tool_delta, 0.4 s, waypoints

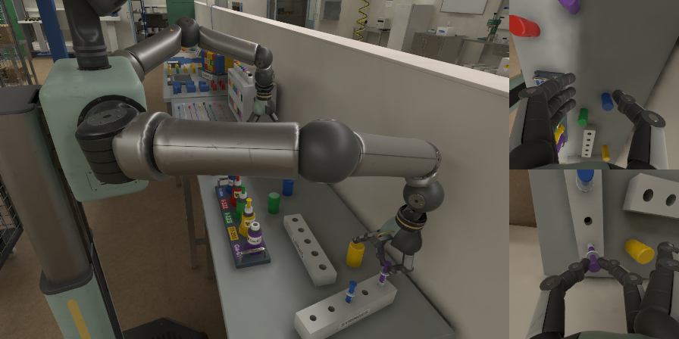R 350 589 561, -5 99 10, -45 -11 89, 7, tips 0 -14 145, 23 93 137, 0 11 146, -23 94 137. L 45 502 1198, 0 100 0, 96 0 29, 56, tips 0 38 145, 23 -36 147, 0 -36 147, -23 -36 147. Base. Camera 721, 1 49 87, 100 -2 0

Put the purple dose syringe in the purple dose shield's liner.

R511520443501501493493t500510496i500488507m500484492r500488507 L500500500500500500499t500500500i500499500m500500500r500500500 B500500500
